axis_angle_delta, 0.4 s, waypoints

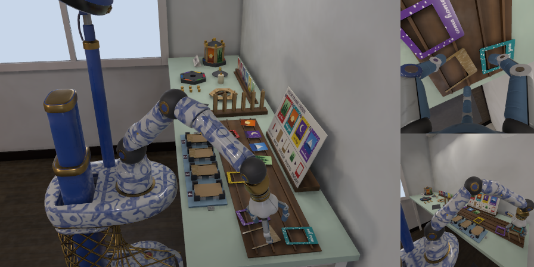R 515 -346 55, 30 7 -95, 67 -72 16, 87, tips 0 -52 146, 45 26 147, -45 26 147. Base. Camera 207 -1128 895, 9 85 -52, 99 -11 0

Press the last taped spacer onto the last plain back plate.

position: 0.1 0.0 -1.7; gripper: 8.8; thumb: 0.0 0.0 0.0; index: 0.0 0.0 0.0; middle: 0.0 0.0 0.0
base: 0.0 0.0 0.0
